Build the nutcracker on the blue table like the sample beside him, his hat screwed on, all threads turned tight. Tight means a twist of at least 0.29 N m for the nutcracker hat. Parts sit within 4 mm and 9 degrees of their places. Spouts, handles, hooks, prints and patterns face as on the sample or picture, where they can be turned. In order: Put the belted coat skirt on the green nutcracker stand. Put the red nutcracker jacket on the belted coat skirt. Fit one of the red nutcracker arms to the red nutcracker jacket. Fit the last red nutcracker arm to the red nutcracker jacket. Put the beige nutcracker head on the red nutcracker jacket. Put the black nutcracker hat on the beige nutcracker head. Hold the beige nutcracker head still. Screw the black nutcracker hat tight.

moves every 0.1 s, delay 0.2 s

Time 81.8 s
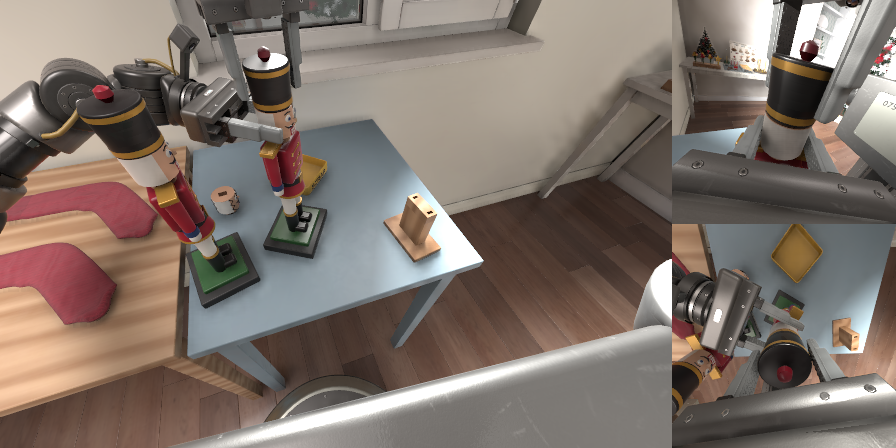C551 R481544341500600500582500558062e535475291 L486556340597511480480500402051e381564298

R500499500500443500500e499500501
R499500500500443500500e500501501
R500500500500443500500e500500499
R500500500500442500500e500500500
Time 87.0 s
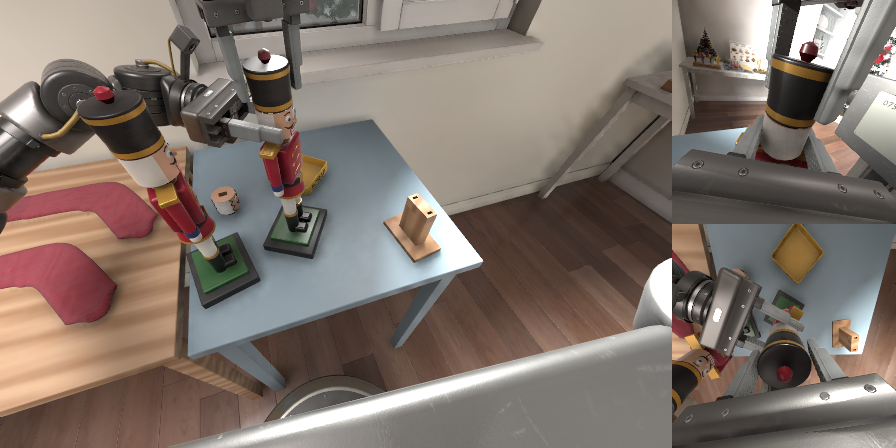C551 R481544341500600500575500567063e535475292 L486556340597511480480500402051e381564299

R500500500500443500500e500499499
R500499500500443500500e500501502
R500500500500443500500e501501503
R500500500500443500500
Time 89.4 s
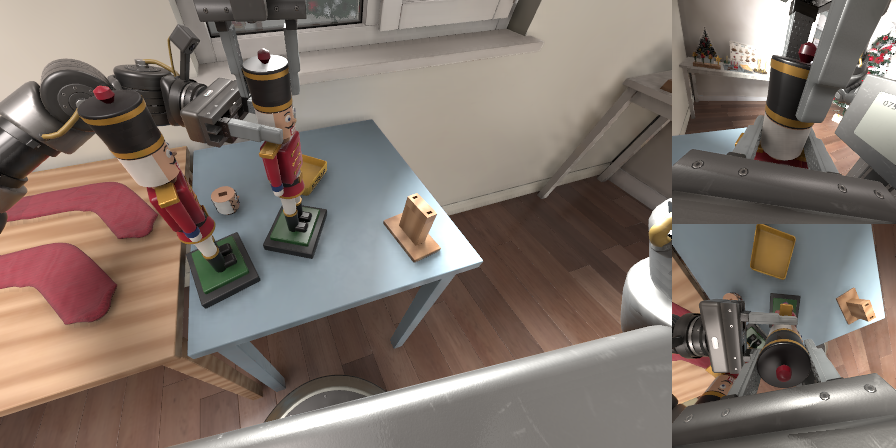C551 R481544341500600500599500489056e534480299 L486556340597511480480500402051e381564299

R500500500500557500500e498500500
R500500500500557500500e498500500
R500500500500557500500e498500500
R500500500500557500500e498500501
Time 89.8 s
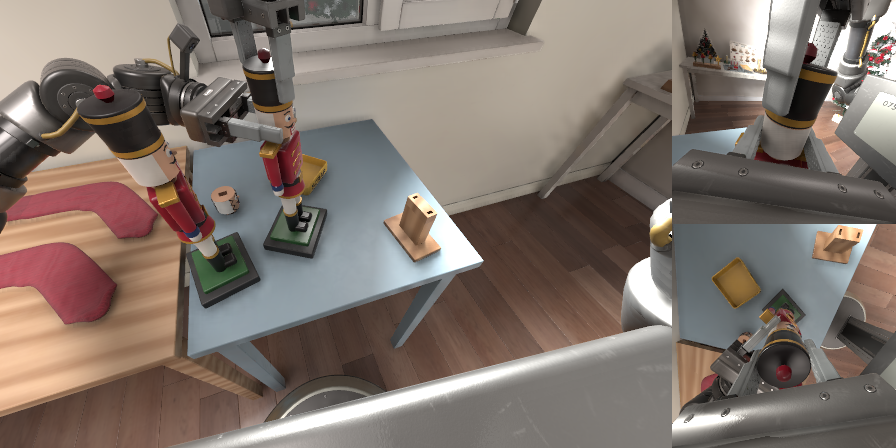C551 R481544341500600500566500425056e534480299 L486555340597511480480500402051e381564299

R500500500500557500500e499499499
R500500500500557500500e499499499
R500500500500557500500e499499499
R500500500500558500500e499500500
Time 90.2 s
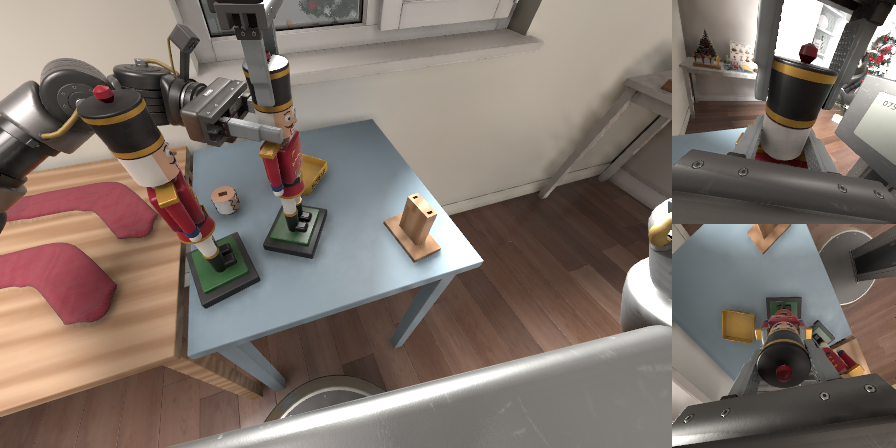C551 R481544341500600500489500401056e534480299 L486556340597511480480500402051e381564298

R500500500500549500510
R500500500500511500507e500498498
R500500500500469500500
R501500499500447500500
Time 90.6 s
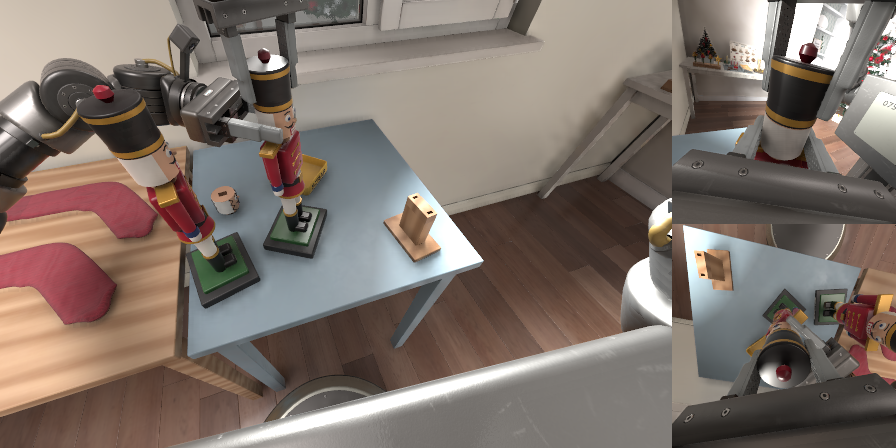C551 R481544341500600500421500438060e533481300 L486556340597511480480500402051e381564298

R500500499500442500500
R500500500500443500500
R500499500500444500500
R500500500500443500500
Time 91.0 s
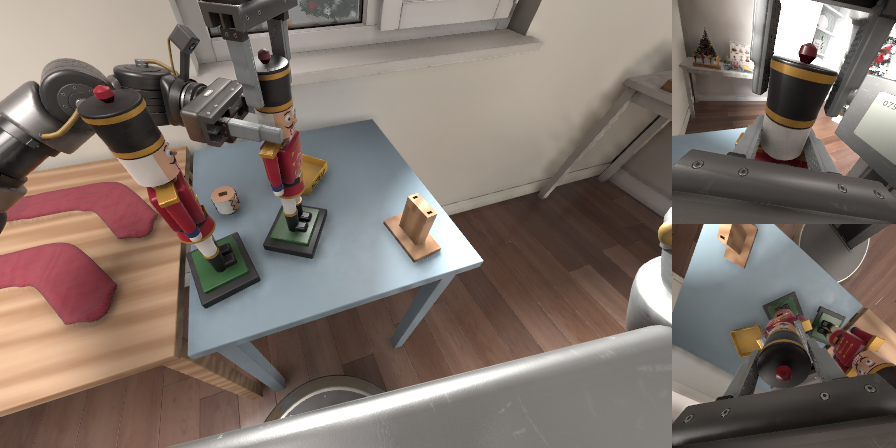C551 R481544341500600500471500404063e535478296 L486556340597511480480500402051e381564298

R500500500500442500500
R501500500500443500500e501499499
R500499500500443500500e501501503
R500499500500443500500
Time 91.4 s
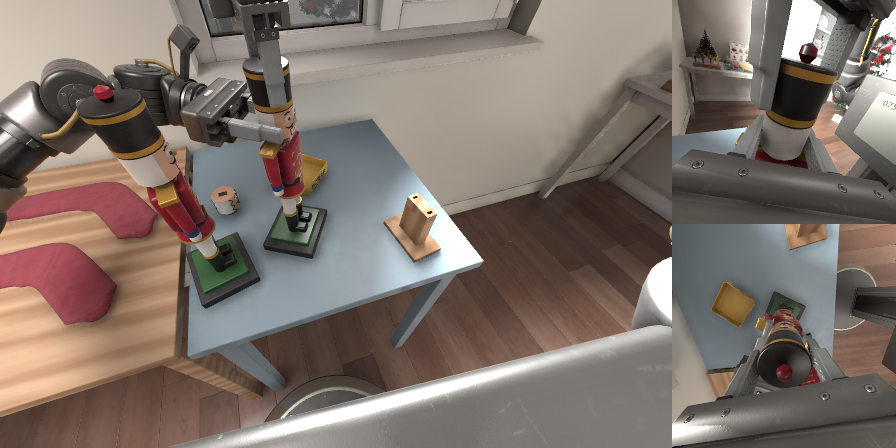C551 R481544341500600500551500414063e535475292 L486556340597511480480500402051e381564298

R500500500500443500500e500500500
R500500499500443500500
R500500500500442500500e500501501
R501500500500442500500
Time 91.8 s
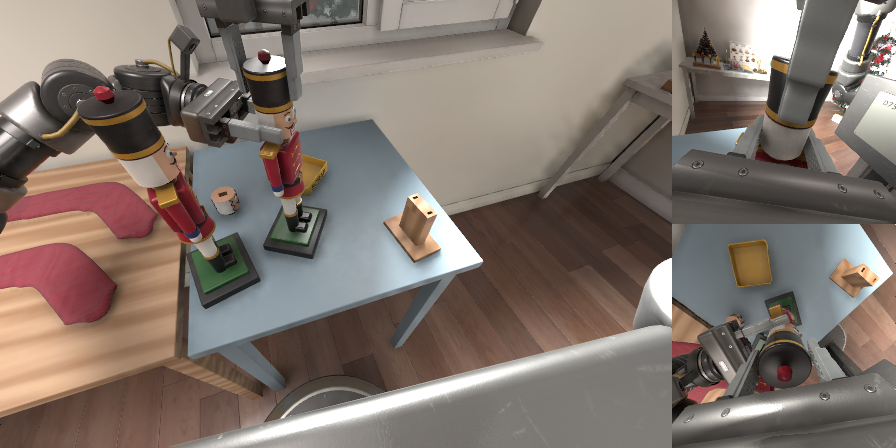C551 R481544341500600500598500480063e535475292 L486556340597511480480500402051e381564299

R500500500499443500500e500500501
R500499500500443500500e499501502
R500500500500443500500e499501502
R500500500500442500500e500500500
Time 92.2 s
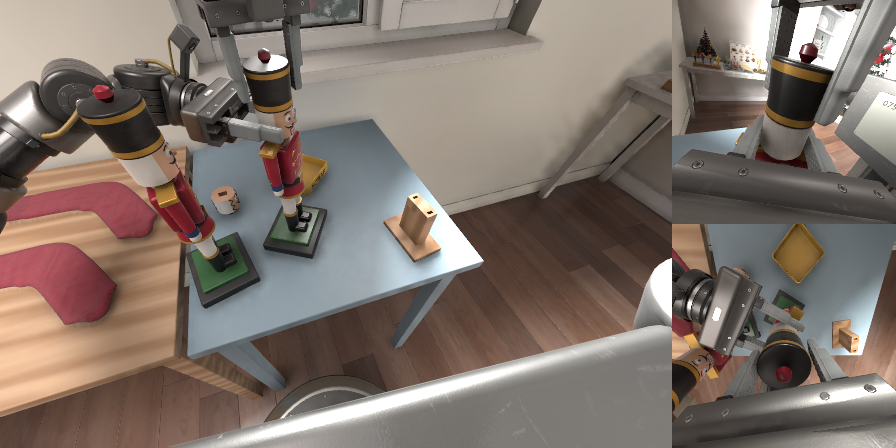C551 R481544341500600500580500560063e535475292 L486556340597511480480500402051e381564298

R500500499500442500500e500500500
R500500499500443500500
R500500500500446500500e500499499
R500499500500466500500
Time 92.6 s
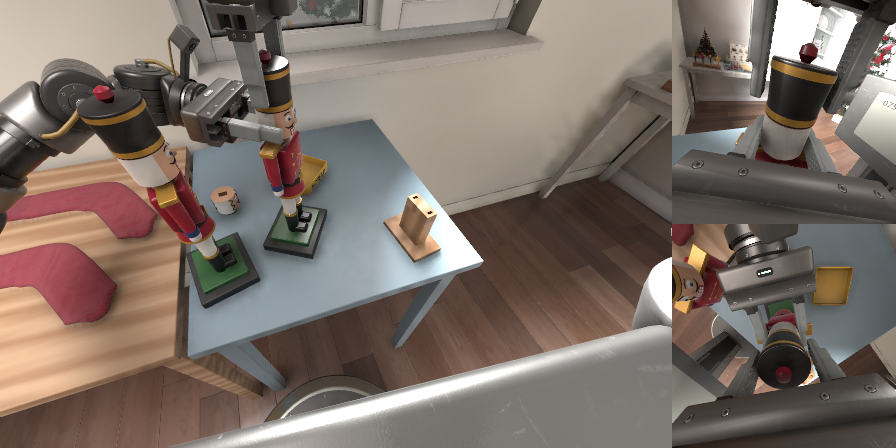C551 R481544341500600500509500600063e535475292 L486556340597511480480500402051e381564298

hold
R501500500500498500500
hold
hold
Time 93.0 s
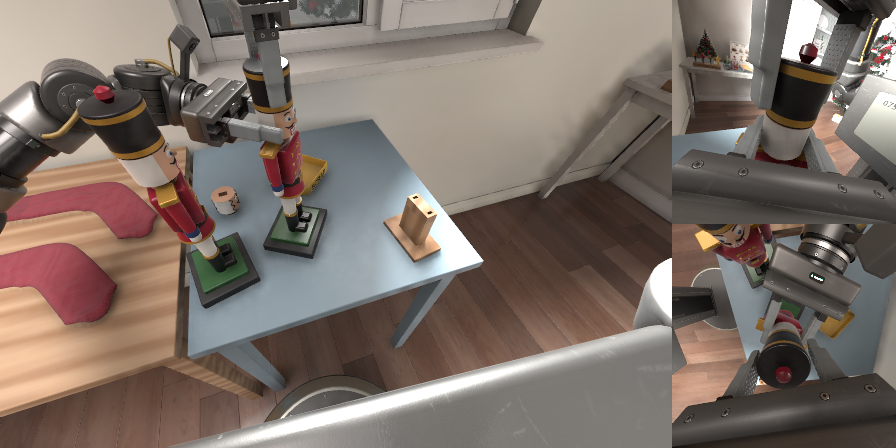C551 R481544341500600500459500591063e535475292 L486556340597511480480500402051e381564298

R500500500500524500489
R500500500500547500500
R499500500500556500500
R500500500500557500500
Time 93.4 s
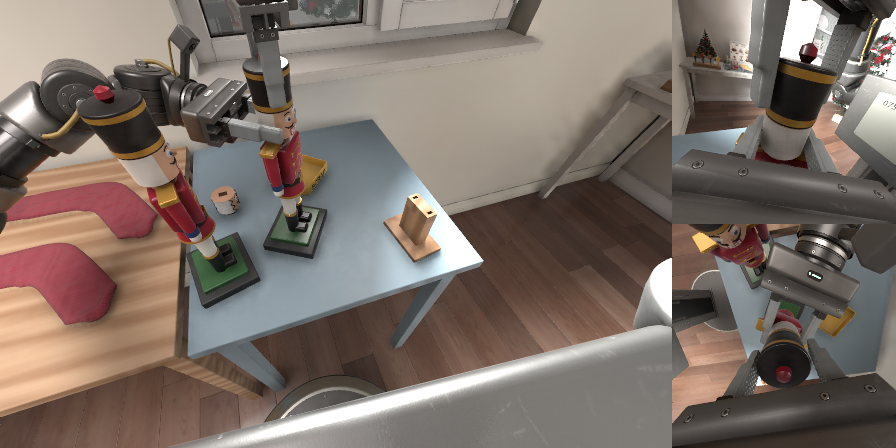C551 R481544341500600500471500596063e535475293 L486556340597511480480500402051e381564299

R500500500500557500500
R500500500500558500494
R500500500500558500500
R500500500500556500500e497505505
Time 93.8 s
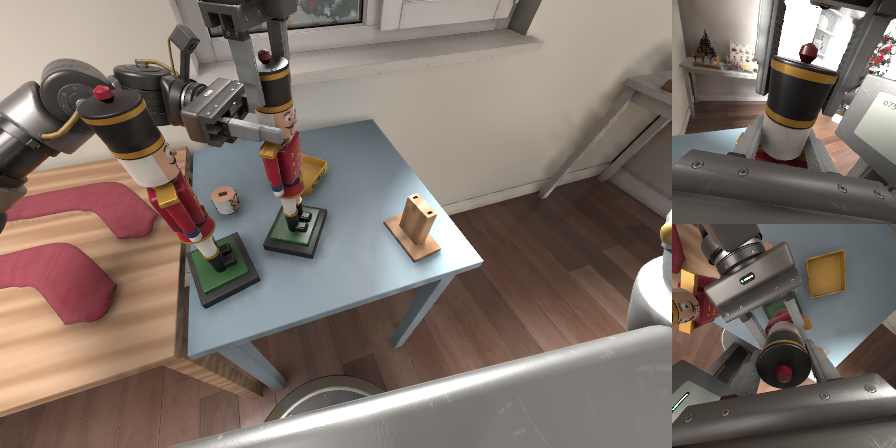C551 R481544341500600500550500586056e535478297 L486556340597511480480500402051e381564298

R500500500500557500500e499500500
R500500500500557500500e500499499
R499500500501558500500e500499500
R500500500501557500500e499500500
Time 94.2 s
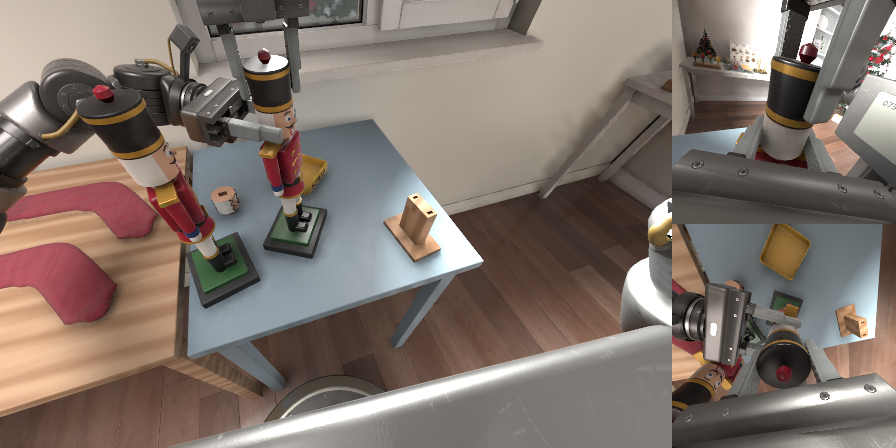C551 R481544341500600500598500520056e534480299 L486556340597511480480500402051e381564299

R500500500500558500500e499500500
R500500500500557500500e500500500
R500500500500557500500e499500500
R500500500500558500500e499501500
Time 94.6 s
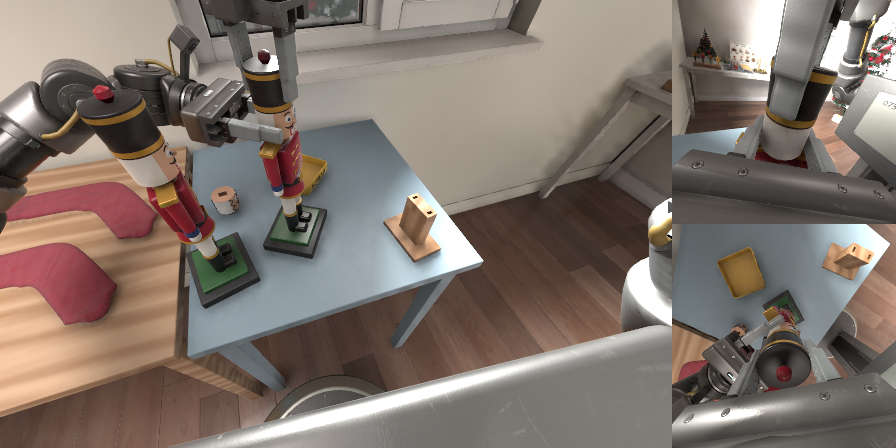C551 R481544341500600500574500433056e534480299 L486556340597511480480500402051e381564298

R499500500500558500500e500499499
R499500500500557500500e500499499
R500500500501557500500e500500500
R500500500501557500500e500500500
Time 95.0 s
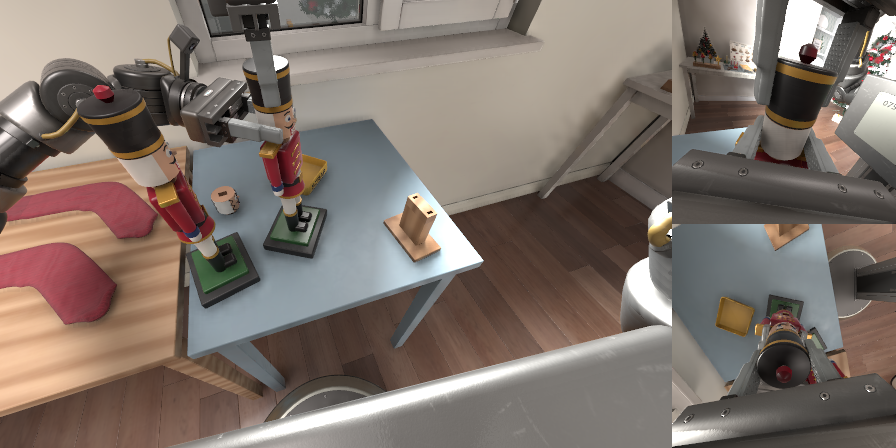C551 R481544341500600500510500400056e534480299 L486556340597511480480500402051e381564298

R500500500501557500500e499500500
R500500500501550500510e498501501
R500500500501511500506
R500500500500469500500
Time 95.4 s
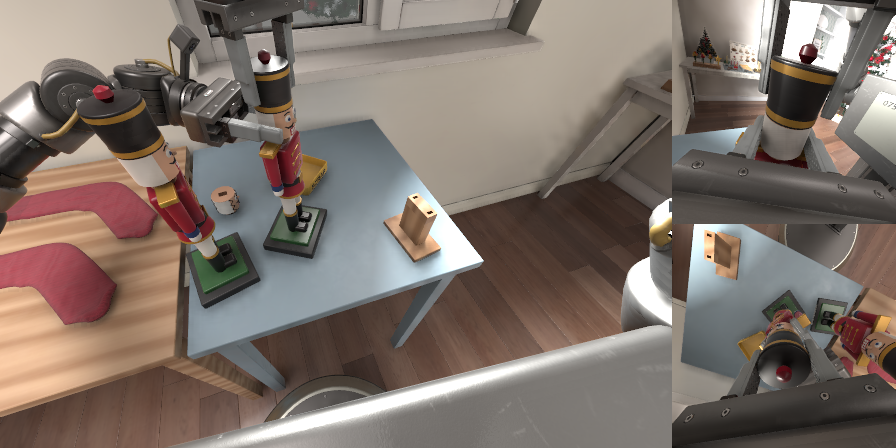C551 R481544341500600500433500426056e534480299 L486556340597511480480500402051e381564298

R500500500500448499500
R500500500500443500500
R500499500500443500500e505489487
R501499500500444500500
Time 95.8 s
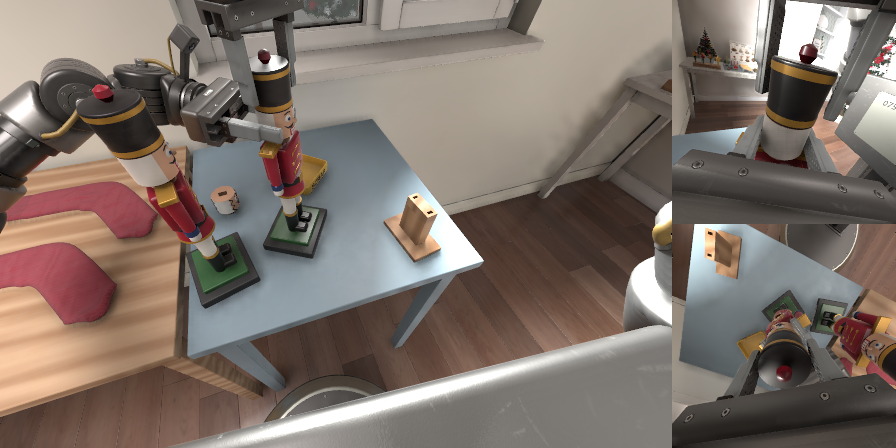C551 R481544341500600500451500413062e534479297 L486556340597511480480500402051e381564298

R500499499500443500500
R500500499500443501500e502498497
R500500500500443501500e502501501
R500500500500443500500e501501502
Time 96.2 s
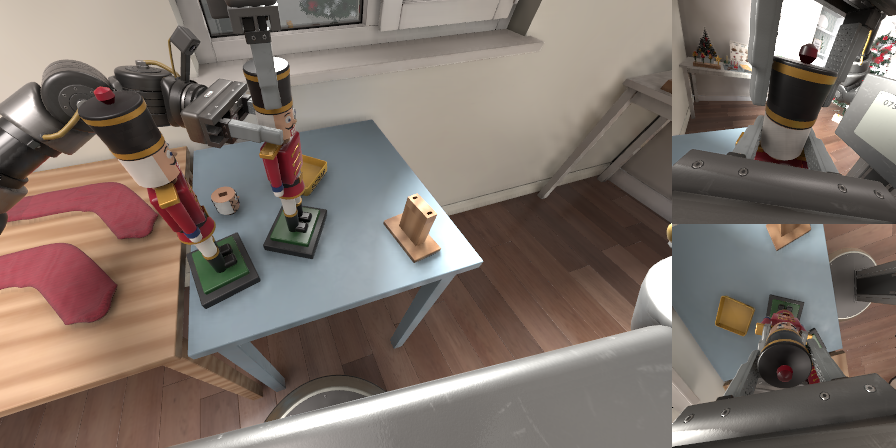C551 R481545341501600500532500405062e535476293 L486556340597511480480500402051e381564298

R500499500500443500500e499500501
R500500499500443500500e500500500
R501500500500444500500e500500500
R501500500500443500500e500500499
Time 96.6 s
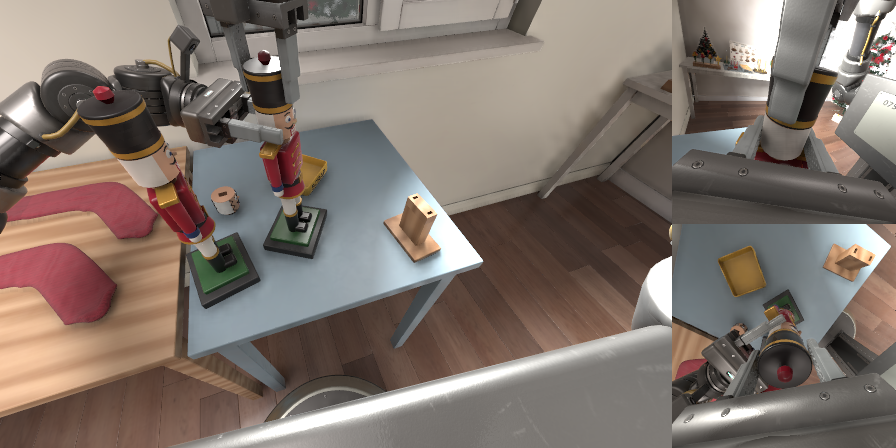C551 R481545341500600500592500461062e535476293 L486556340597511480480500402051e381564298

R500499500500442500500e500499499
R500500499500443500500e500499499
R500500499500444500500e500500500
R500500500500443500500
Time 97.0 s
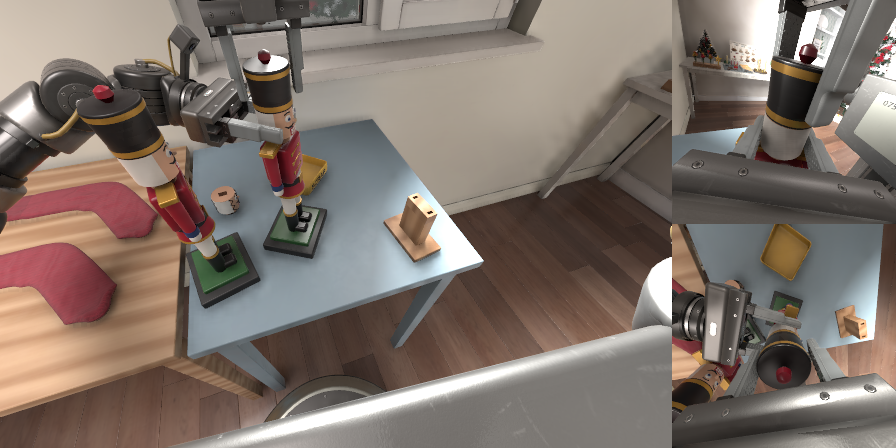C551 R481545341500600500591500542062e535476293 L486556340597511480480500402051e381564298

R500499500500443500500e500500501
R500499499500443500500
R500500500499443500500e500501502
R501500500500446500500e500501501
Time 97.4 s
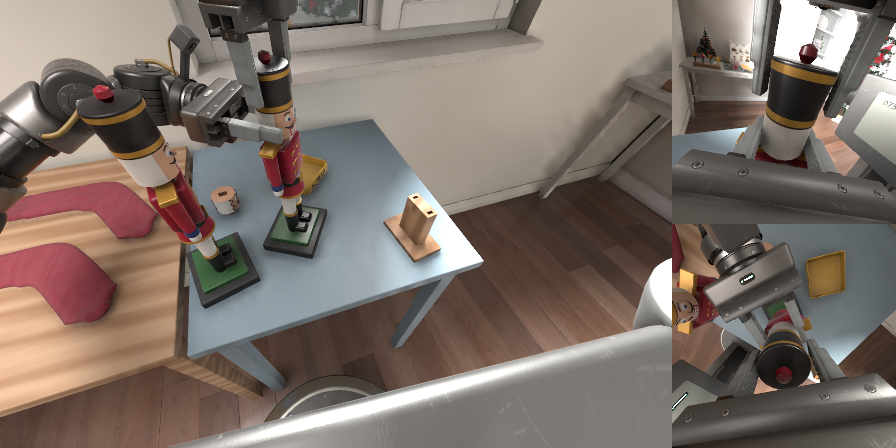C551 R481544341500600500530499595062e535475292 L486556340597511480480500402051e381564298

R500500500500466500500
R500499499500487500500
hold
hold
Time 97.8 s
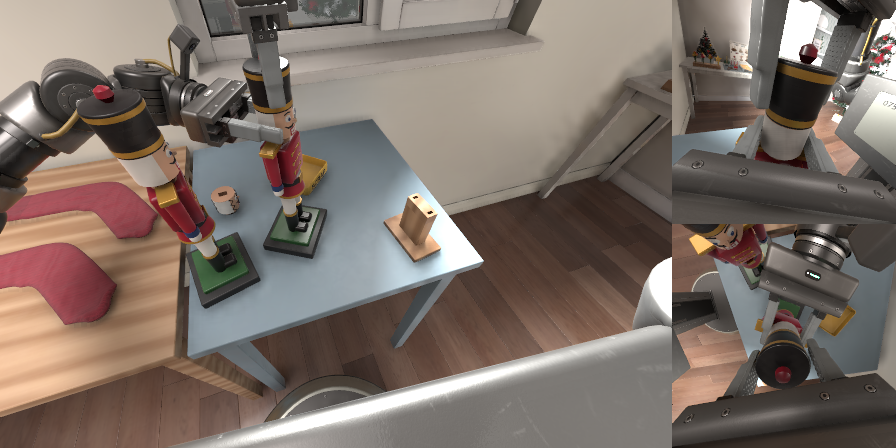C551 R481544341500600500462500592062e535475292 L486556340597511480480500402051e381564298

hold
hold
R500500500500524500489
R500500500500547500500
R500500500500556500500
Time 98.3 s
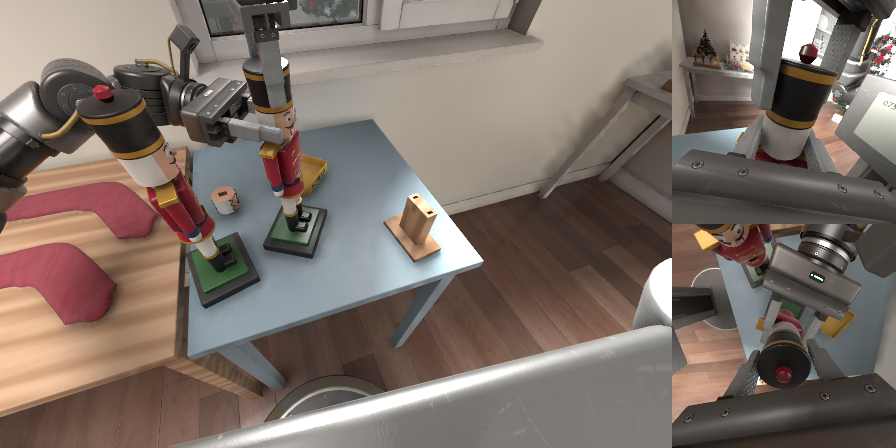C551 R481544341500600500472500596062e535476293 L486556340597511480480500402051e381564298

R500500500500556500500
R500500500500557500500
R500500500500557500500
R500500500501557500495e498506508
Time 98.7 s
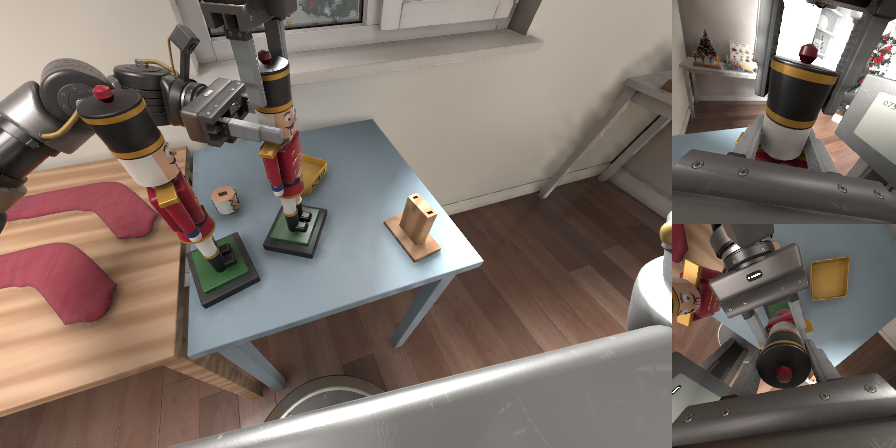C551 R481544341500600500552500586056e534479297 L486556340597511480480500402051e381564298

R500500500501557500500e499503504
R500500500500557500500e499501501
R500500499500555500500e499500500
R500500500500498500500e500500500 L500500500
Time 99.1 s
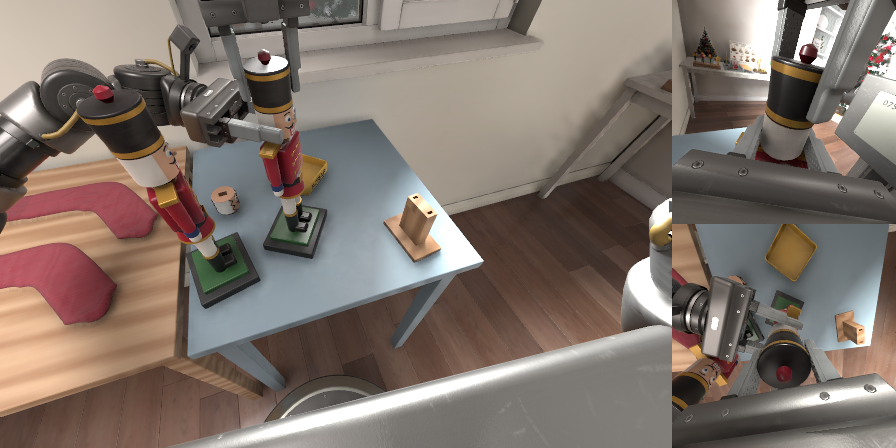C551 R481544341500600500598500519056e534480299 L486556340597511480480500402051e381564298

hold
hold
hold
hold
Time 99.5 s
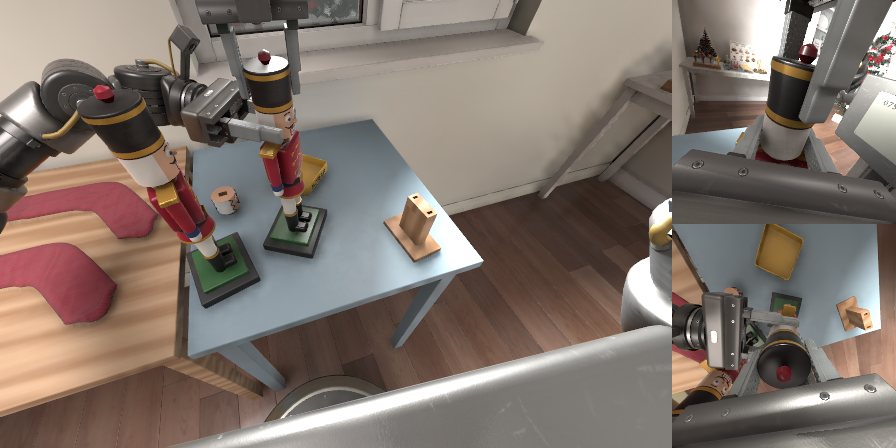C551 R481544341500600500598500520056e534480300 L486556340597511480480500402051e381564298

R500500500500519500490e500500500
R500500500500536500500e500500499
R500500500500530500500
hold
hold
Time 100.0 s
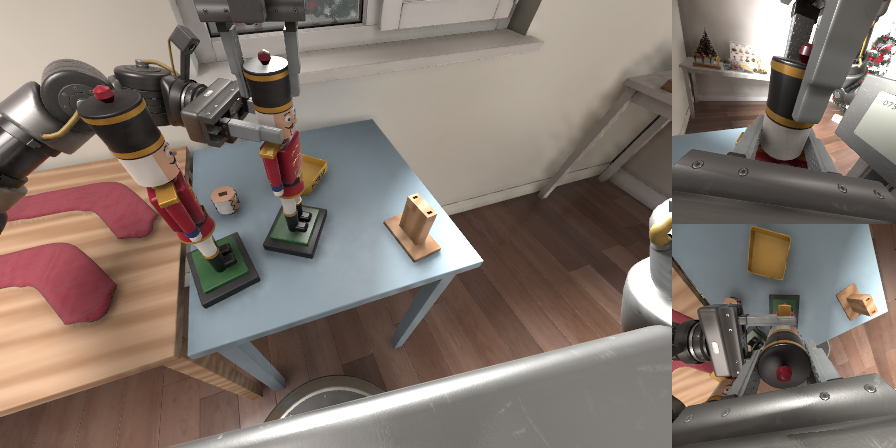C551 R481544341500600500600500495056e534480299 L486556340597511480480500402051e381564298

hold
hold
R500500500500501500500
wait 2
R500500500500523500500e500500500
R500500500500542500500e500499500
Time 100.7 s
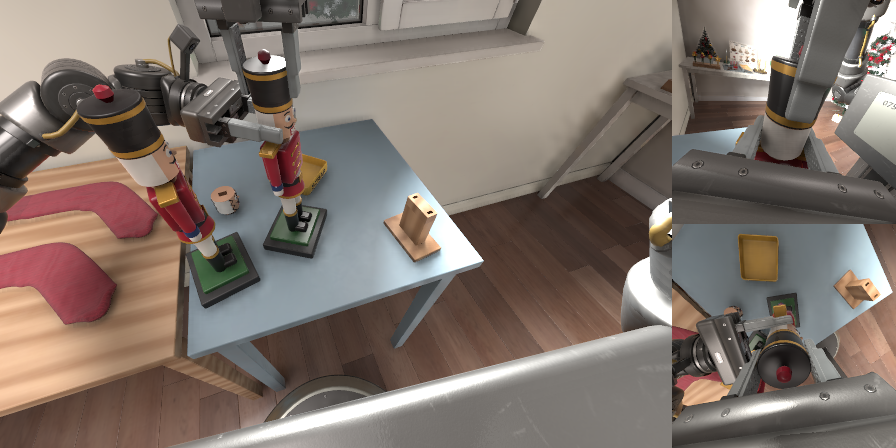C551 R481544341500600500599500485056e534480299 L486556340597511480479500402051e381564299

R500500500500533500500
R500500500500513500500
R500500500500504500500
hold
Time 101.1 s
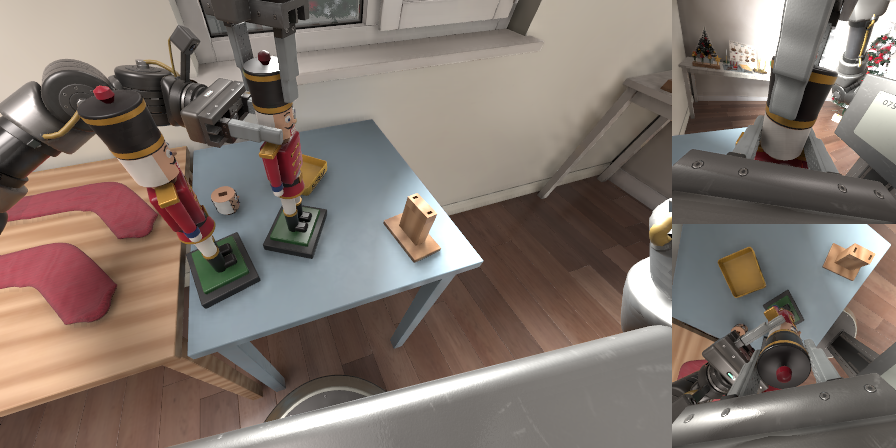C551 R481545341500600500586500449056e534480300 L486556340597511479479500402051e381564299

hold
R500500500500501500524 L500500500500500500521
hold
hold
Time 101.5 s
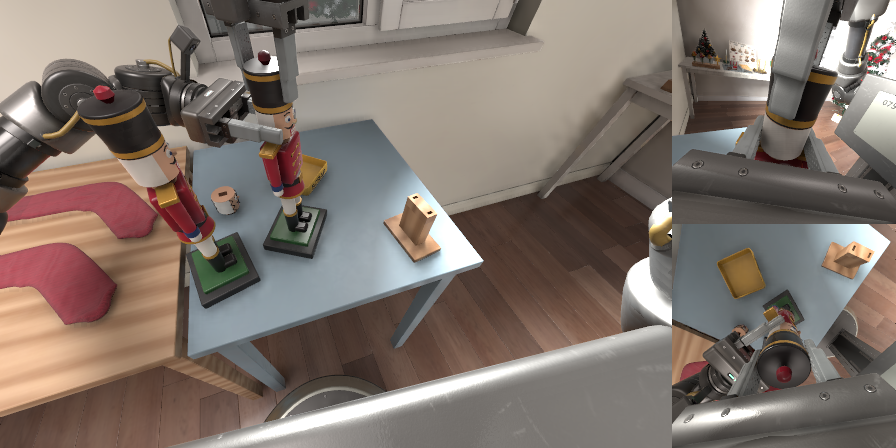C551 R481545341500600500585500448056e534480300 L486556340597511479479500402051e381564299

hold
hold
hold
hold
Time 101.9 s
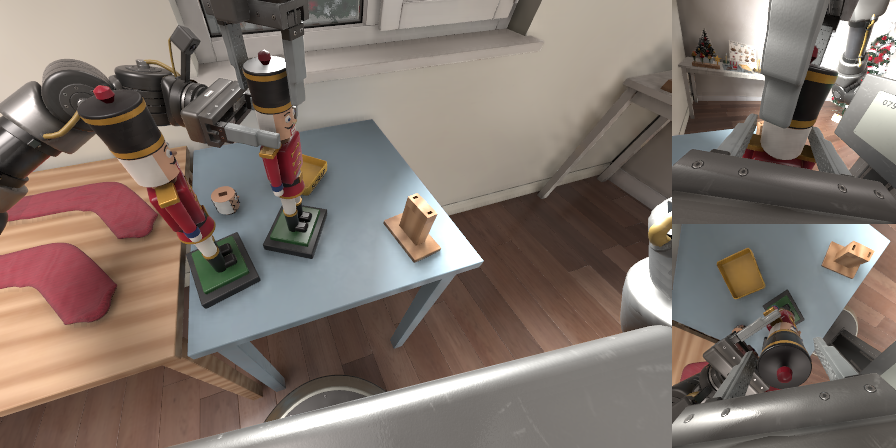C551 R481545341500600500585500448080e534480300 L486556340597511479479500402072e381564299

Re502496495
Re503493491
R500499499e503493490
Re503494491
R500494500 L495499501
